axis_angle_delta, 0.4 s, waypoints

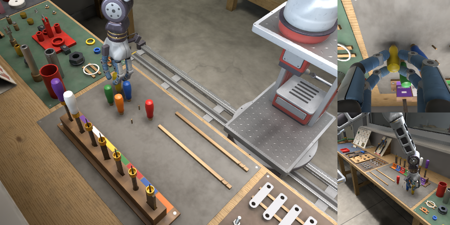R 709 -358 76, 18 0 -98, 0 100 0, 14, tips 18 -14 147, 18 16 146, -18 16 146, -18 -16 146. Camera 1086 286 786, -44 -45 -78, -72 69 0

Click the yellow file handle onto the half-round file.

position: 0.0 0.0 -0.2; gripper: 0.1; thumb: 0.0 0.8 0.0; index: 0.0 -0.7 0.0; middle: 0.0 -0.8 0.0; ring: 0.0 0.6 0.0
